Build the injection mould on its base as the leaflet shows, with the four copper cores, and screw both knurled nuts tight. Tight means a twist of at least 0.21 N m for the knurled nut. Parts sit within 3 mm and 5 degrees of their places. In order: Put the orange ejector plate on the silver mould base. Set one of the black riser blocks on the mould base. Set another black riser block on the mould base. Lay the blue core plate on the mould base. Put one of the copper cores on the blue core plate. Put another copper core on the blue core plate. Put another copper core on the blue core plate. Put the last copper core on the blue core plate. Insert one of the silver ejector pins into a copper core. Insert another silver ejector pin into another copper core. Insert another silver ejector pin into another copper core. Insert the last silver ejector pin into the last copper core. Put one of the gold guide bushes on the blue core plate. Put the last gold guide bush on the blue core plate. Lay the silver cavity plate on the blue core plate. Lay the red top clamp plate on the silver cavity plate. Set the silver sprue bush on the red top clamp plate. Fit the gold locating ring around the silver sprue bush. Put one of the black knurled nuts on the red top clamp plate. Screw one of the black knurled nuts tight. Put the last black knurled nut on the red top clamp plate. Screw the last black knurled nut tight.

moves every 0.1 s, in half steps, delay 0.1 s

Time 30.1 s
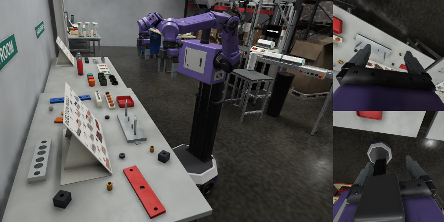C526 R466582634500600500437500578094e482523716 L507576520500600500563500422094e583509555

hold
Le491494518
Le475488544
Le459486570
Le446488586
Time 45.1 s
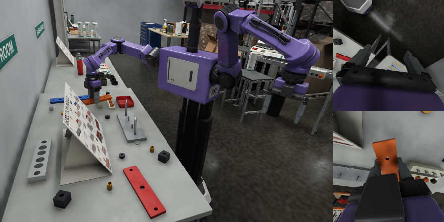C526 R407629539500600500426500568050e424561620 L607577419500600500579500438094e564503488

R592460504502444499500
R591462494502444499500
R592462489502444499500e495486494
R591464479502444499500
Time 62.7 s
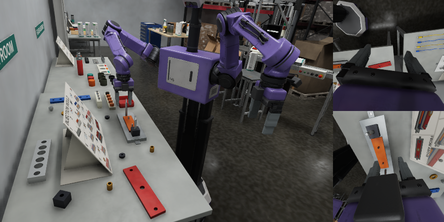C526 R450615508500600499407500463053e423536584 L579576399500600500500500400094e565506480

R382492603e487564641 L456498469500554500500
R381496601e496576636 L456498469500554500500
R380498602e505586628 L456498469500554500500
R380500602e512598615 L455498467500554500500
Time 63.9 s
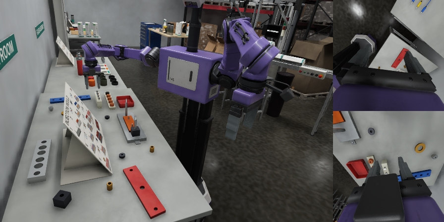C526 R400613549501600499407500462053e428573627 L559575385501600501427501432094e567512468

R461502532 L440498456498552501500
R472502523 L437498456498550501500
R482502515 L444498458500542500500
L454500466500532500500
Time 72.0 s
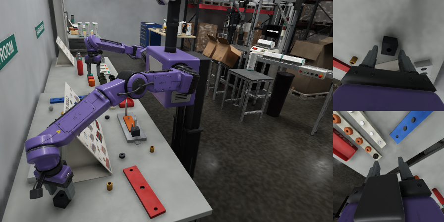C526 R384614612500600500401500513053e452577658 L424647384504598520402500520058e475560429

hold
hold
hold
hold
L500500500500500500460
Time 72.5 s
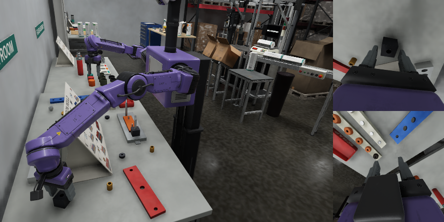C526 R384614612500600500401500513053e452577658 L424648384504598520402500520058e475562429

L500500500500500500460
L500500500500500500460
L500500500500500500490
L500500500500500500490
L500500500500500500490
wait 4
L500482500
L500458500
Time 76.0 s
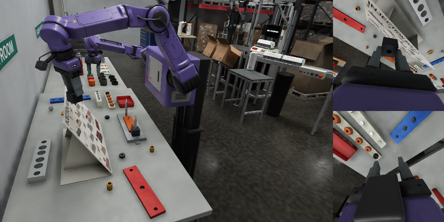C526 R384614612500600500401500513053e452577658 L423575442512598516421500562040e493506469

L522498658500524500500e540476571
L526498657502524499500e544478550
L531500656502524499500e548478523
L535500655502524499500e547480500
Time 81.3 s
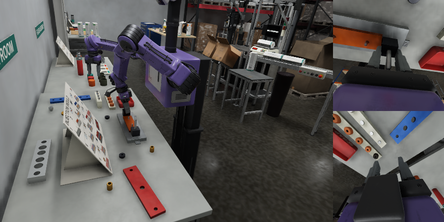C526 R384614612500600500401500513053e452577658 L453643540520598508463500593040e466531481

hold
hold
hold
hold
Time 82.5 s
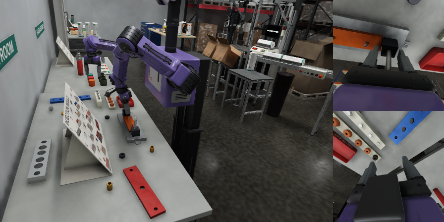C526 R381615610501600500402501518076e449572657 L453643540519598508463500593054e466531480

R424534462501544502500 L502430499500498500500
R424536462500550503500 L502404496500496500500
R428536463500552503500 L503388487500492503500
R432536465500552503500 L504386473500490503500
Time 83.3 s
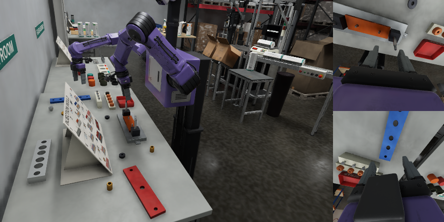C526 R360626600501600501423500564076e430550640 L454615532516598509454499589054e481516466

R439550467498554501500 L519448375497476503500
R441558466498552501500 L520460361497472503500
R445566471500548503500e451520434 L521474353495470504500
R453572474500542503500e456528440 L523486349495468504500
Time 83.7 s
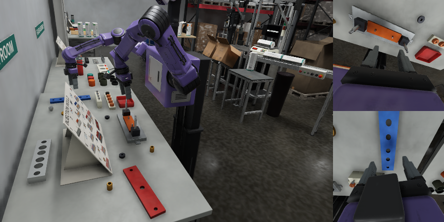C526 R351635595501600500443500582076e422550629 L456608512513599510443499582054e495511450

R468566483500530503500e467530457 L523494349495466504500
R481554490498520501500e477528472 L523498349495466504500
R492538496 L524500347494464502500e607532406
R499526498 L524500347493464504500e605562392
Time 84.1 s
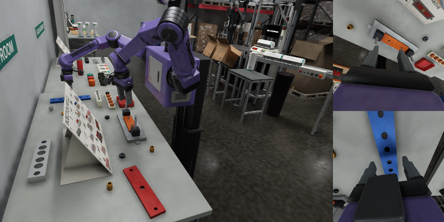C526 R347644593501600500455500589076e418554623 L459607489508599510429499570054e511512436

R502518499 L524502347493462504500e606590381
R502512499 L523504346493462504500e609616384
L522504344491462502500e609636394
R500504500 L522504344491464502500e607654409
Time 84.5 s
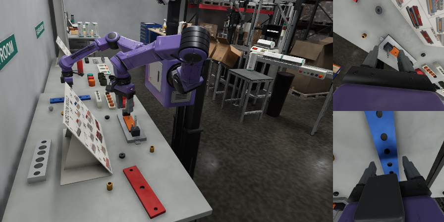C526 R347646593500600500456501590076e417556623 L463607466504600509417498555054e528527418

L523504346491464502500e599666428
L522504344491464502500e587674449
L522506344490464500500e578672466
L523506343490466500500
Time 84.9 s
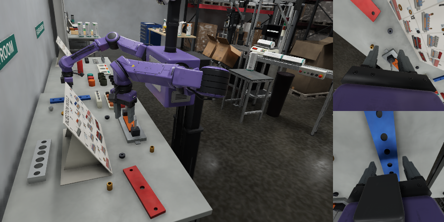C526 R347646593500600499456501590076e417556623 L465607446501600507409498541054e540547410

L525506342492468499500
L525508342492470499500
L526510343492472499500e536566509
L526514346492474499500e527550511
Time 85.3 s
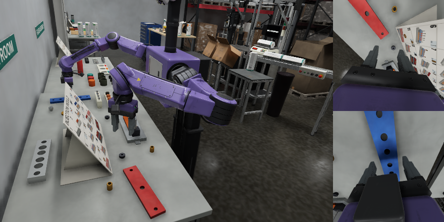C526 R347646593500600499456501590076e417556623 L469607420499600503403498524054e551571409

L525518360493478498500
L520520380496482498500
L516522409496488498500
L512522436
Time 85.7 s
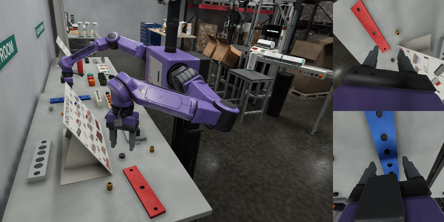C526 R347646593500600500456501590076e417556623 L472610402499600501401499514054e553575410

L507522458496496498500
L505520475497496500500
L501516486
hold
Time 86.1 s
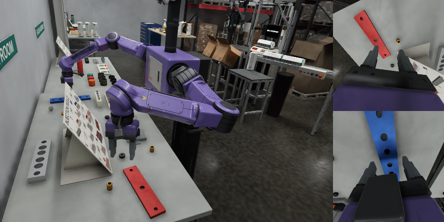C526 R347646593500600500456501590076e417556623 L473613395500600500401500512054e554576410

hold
hold
hold
R497514500501500502500
R497528500
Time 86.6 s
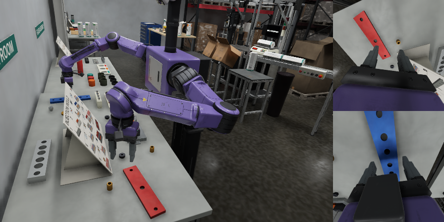C526 R347646593500600500456501590076e417556623 L473614395500600500401500511054e554577410

R497538500503500500500
R497540500
R499534498
R500526500
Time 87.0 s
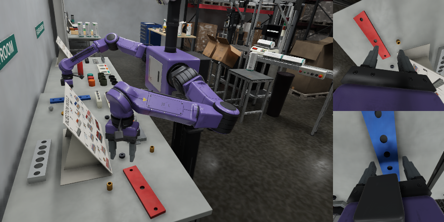C526 R347651593500600501456499590076e416558621 L473614395500600500401500511054e554577410

R500518500
R500512500
R500508500
hold
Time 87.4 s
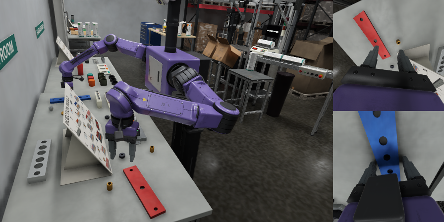C526 R347654593500600501456499590076e415559620 L473614395500600500401500511054e554577410

R500502500
hold
hold
R500500500500500500460
R500500500500500500460
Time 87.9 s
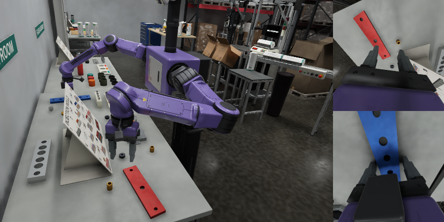C526 R347655593500600501456499590076e415559620 L473614395500600500401500511054e554577410

R500500500500500500460
R500500500500500500490
R500500500500500500490
R500500500500500500490
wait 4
R500482500500498500500
R500460500500496500500
R502422499500490500500
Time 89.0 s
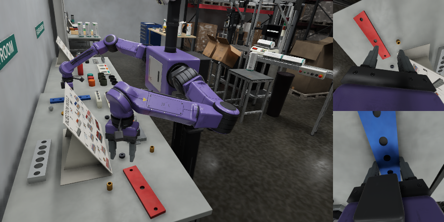C526 R347655593500600501456499590058e415559620 L473614395500600500401500511054e554577410

R506390495500486500500e524454529
R514364491498478501500
R520350486500472500500
R529346481500468500500
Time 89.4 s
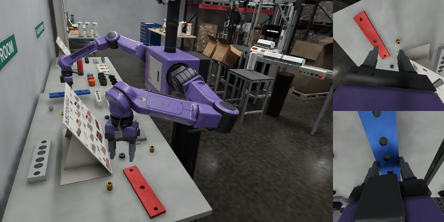C526 R348639592500600501449499586058e419551625 L473614395500600500401500511054e554577410

R536348475500464500500e538448533
R549358468500462500500
R559370462500460500500
R570388453500460500500
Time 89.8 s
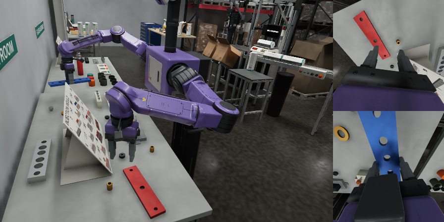C526 R352620589500600500436499576058e424545629 L473614395500600500401500511054e554577410

R580404446500460500500
R587420439500458500500
R594436432500456500500e527478517
R602452423502454499500e520482512
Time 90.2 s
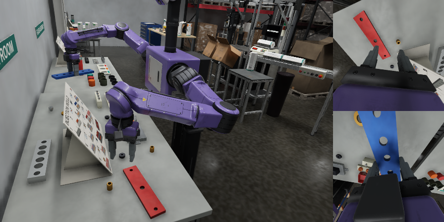C526 R365603580499600500419499559058e430538634 L473614395500600500401500511054e554577410

R608466414499454498500
R611478405499450498500
R613488398499448498500
R611492390500448500500e492474465
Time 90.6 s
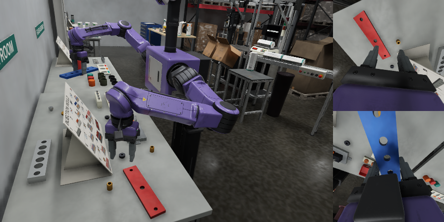C526 R380599568499600500407499537058e432536634 L473614395500600500401500511054e554576410

R609494384500448500500e485470453
R604496378500448500500e479468437
R598496374500450500500e475464422
R593498371499452498500e473466408
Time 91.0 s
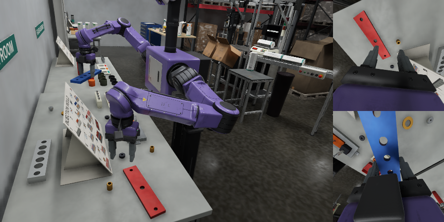C526 R394598553499600500401499514058e430532628 L473614395500600500401500511054e554577410

R588498368499454498500e473468398
R581498363499454498500e474472387
R576498359499458498500e476478377
R572498358499460498500e481484370
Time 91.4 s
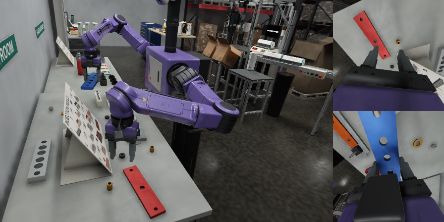C526 R409598531499600501401499487058e425526609 L473614395500600500401500511054e554577410

R567500359499464498500e487490368
R561502369497470500500e493498376
R551504385497476500500e498502390
R540504410497484500500e500506415
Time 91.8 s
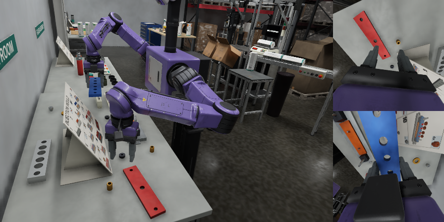C526 R417599513500600501404500470058e424525594 L473614395500600500401500511054e554577410

R529504435498488501500 L501498502
R520504455
R514506470498494501500
R509504482
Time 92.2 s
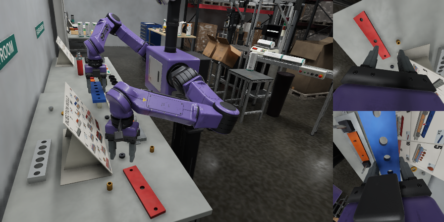C526 R422600501499600500407499463058e424526583 L473614395500600500401500511054e554577410

hold
hold
hold
hold
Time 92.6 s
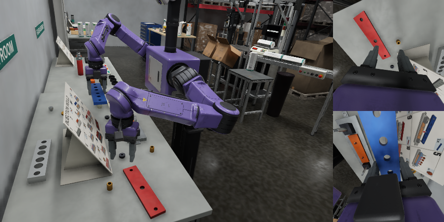C526 R423601498499600500408499462058e424526580 L473614395500600500401500511054e554577410

B496500500
B486500500
B470500499
R508492504500500500500 B456500498
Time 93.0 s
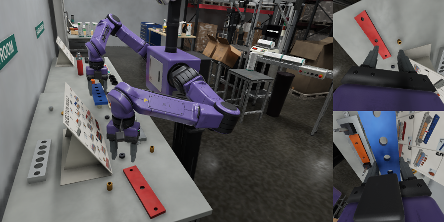C526 R427602500500600500408500462058e429526582 L476614396500600500401500511054e559577412

B445500498
B441500498
R504496502 B441500498
B447500498
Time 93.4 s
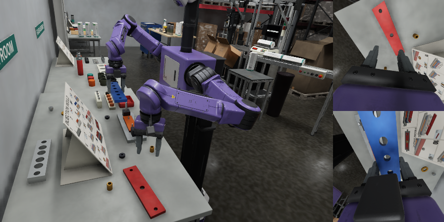C526 R447600509499600500407499462058e445526589 L497613405499600500401499512054e574577419

B457500498
B471500499
B486500500
hold
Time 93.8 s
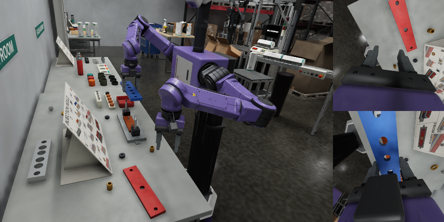C526 R463600515499600500407499463058e463526597 L511613411499600499401499512054e591577426

hold
hold
hold
hold
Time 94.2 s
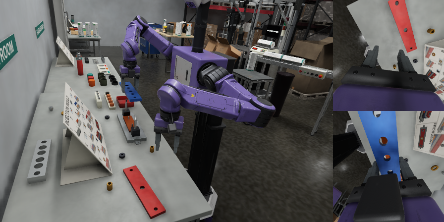C526 R461601514500600500407500463058e463526597 L510614411500600500401500512054e591577426

hold
hold
hold
hold
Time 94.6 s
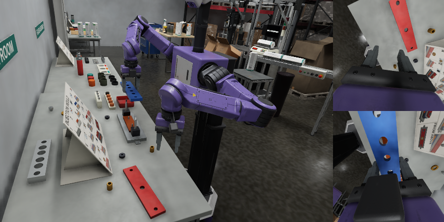C526 R461601514500600500407499463058e463526597 L510614411500600500401500512054e591577426

hold
hold
R501510502
R501528502
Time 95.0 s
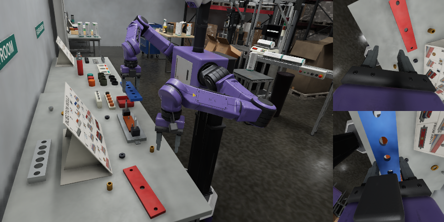C526 R462601515499600500407499463058e463526597 L510614411500600500401500512054e591577426

R503556503
R504574502
R503578503e483530486
R503570503e484530487
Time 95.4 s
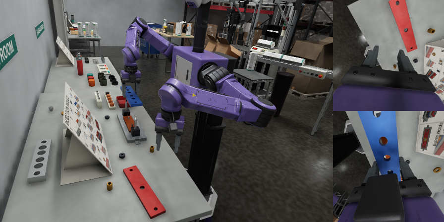C526 R462609515499600500407499463058e461528595 L510614411500600500401500512054e591577426

R503554503e487524490
R501538502e491518492
R501524502
R501514502
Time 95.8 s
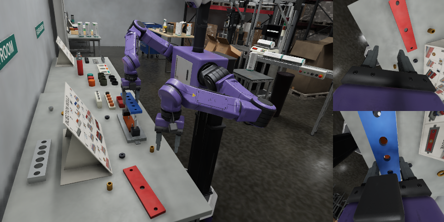C526 R462619515500600500407500463058e459533593 L510614411500600500401500512054e591577426

R501510502
R501508502
hold
hold
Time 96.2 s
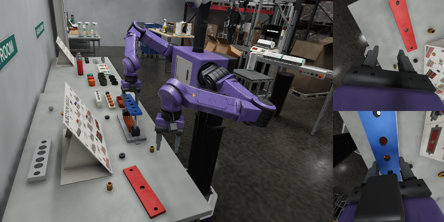C526 R462620515499600500407499463058e459534593 L510614411500600500401500512054e591577426

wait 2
R502504499501502502500
R500514497
R500526497
R500532497
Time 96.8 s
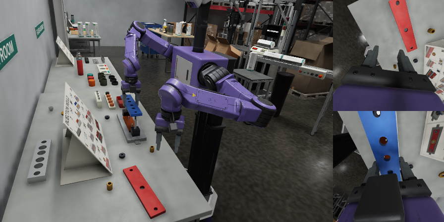C526 R462622515499600500407499463058e459534592 L510614411500600500401500512054e591577426

R502530499
R500526500
R501526502
R501530502
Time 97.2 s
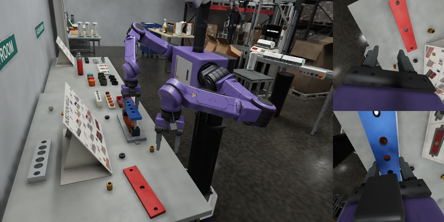C526 R462627514499600500407499463058e458536590 L510614411500600500401500512054e591577426

R501538502e491524489
R500546500
R500548500
R500546500
